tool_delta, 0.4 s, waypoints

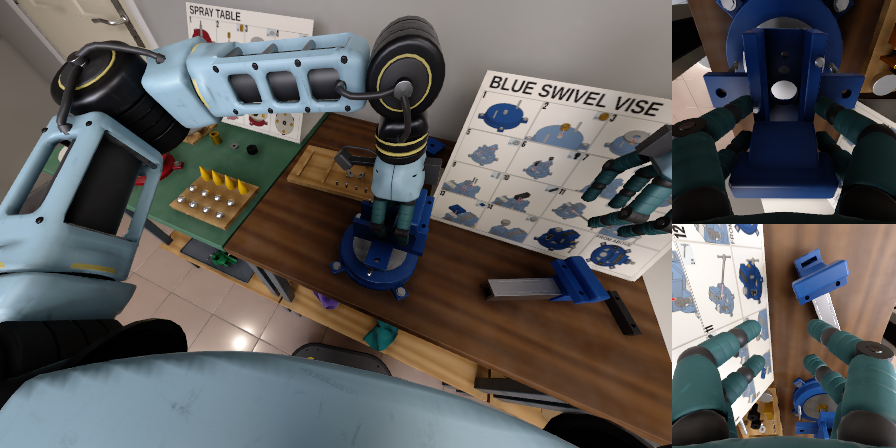R 408 267 202, 0 100 0, -40 0 -92, 39, tips 19 -27 131, 19 27 131, -19 26 131, -19 -26 131. L 103 310 217, 18 98 -8, 40 0 92, 47, tips 18 32 130, 19 -32 131, -19 -37 131, -19 37 131. Base. Camera 448, 0 83 56, 100 0 0

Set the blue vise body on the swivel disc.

R500501500t500500500i500500500m500500500r500500500 L502499502500507500485t500472491i500541482m500540486r500460487 B500500500
